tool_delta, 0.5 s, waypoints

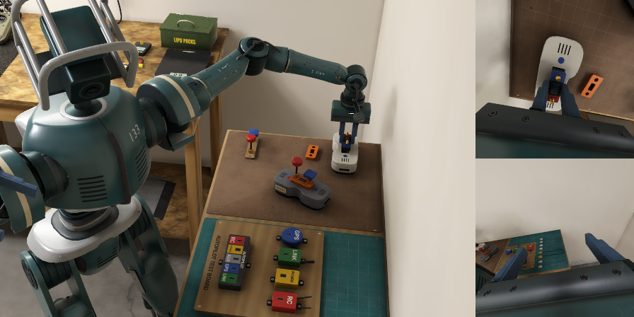R -367 701 762, 94 29 -20, -18 -8 -98, 110. L 339 1085 1510, 0 100 -1, -99 1 14, 23. Base. Camera 1162, 1 61 79, 100 -1 0

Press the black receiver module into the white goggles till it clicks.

R500500500 L500500511499500501490
